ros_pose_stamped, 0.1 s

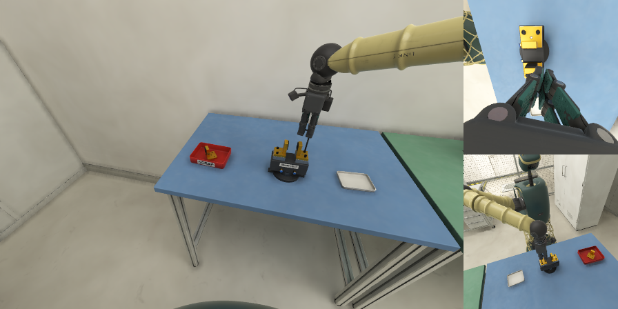R 731 -198 198, 1 0 -100, 91 -42 1, 5. Base. Camera 135 8 550, 78 8 -63, 10 -99 0
pose: {position: {x: 0.7314, y: -0.1984, z: 0.1977}, orientation: {x: 0.843, y: 0.538, z: 0.007, w: 0.003}}
gripper: {position: 0.0046}
base: {forward: 0.0000, left: 0.0000, turn_left: 0.000}

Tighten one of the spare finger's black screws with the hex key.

pose: {position: {x: 0.7305, y: -0.1979, z: 0.1955}, orientation: {x: 0.821, y: 0.571, z: 0.001, w: 0.004}}
gripper: {position: 0.0000}
base: {forward: -0.0001, left: 0.0000, turn_left: 0.000}
